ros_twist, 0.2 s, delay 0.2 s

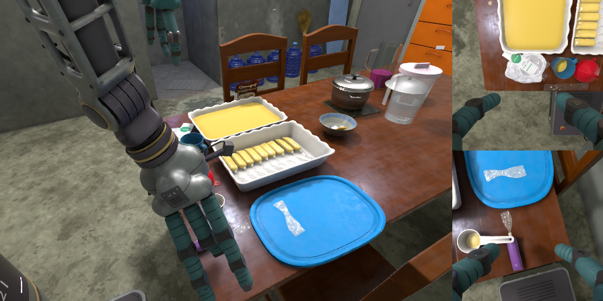R 580 -16 145, 36 -11 -93, -24 -97 3, 99, tips 0 -65 232, 37 163 208, 0 62 234, -37 164 207. L 669 566 376, 0 0 -100, 0 -100 0, 100, tips 0 66 232, 37 -161 210, 0 -62 234, -37 -161 210. Camera 462 -353 619, 33 73 -60, 90 -43 -3

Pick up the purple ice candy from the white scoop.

right_twist: {linear: {x: -0.073, y: 0.089, z: -0.156}, angular: {x: -0.05, y: 0.05, z: 0.23}}
right_gripper: {position: 0.100}
right_thumb: {thumb_x: 0.000, thumb_y: 0.000, thumb_z: 0.000}
right_index: {index_x: 0.000, index_y: 0.000, index_z: 0.000}
right_middle: {middle_x: 0.000, middle_y: 0.000, middle_z: 0.000}
right_ring: {ring_x: 0.000, ring_y: 0.000, ring_z: 0.000}
left_twist: {linear: {x: 0.003, y: 0.000, z: -0.002}, angular: {x: 0.00, y: 0.00, z: 0.00}}
left_gripper: {position: 0.099}
left_thumb: {thumb_x: 0.000, thumb_y: 0.000, thumb_z: 0.000}
left_index: {index_x: 0.000, index_y: 0.000, index_z: 0.000}
left_middle: {middle_x: 0.000, middle_y: 0.000, middle_z: 0.000}
left_ring: {ring_x: 0.000, ring_y: 0.000, ring_z: 0.000}
